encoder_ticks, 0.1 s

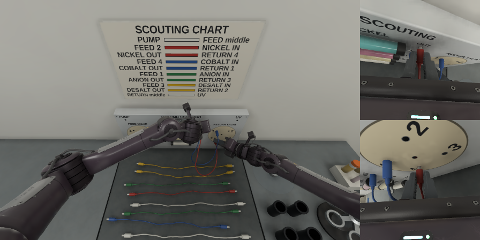R joints 29 53 -64 83 -5 7 113, 582 -189 111, 66 57 -48, -1 -64 -77, 12. L joints 49 15 -69 89 -31 -58 113, 584 -89 228, 66 -26 -70, -1 -94 34, 12. Torso joints 869. Base. Head 0 48. Camera 133 -2 778, 67 0 -74, 0 -100 0
2375,2649,1315,2997,1988,2128,3334,12,2609,2224,1265,3063,1692,1384,3336,12,869,0,0,2048,2048,2594

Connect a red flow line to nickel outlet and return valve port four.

2386,2631,1318,2969,1988,2135,3329,0,2617,2217,1266,3035,1700,1402,3325,0,869,0,0,2048,2050,2594
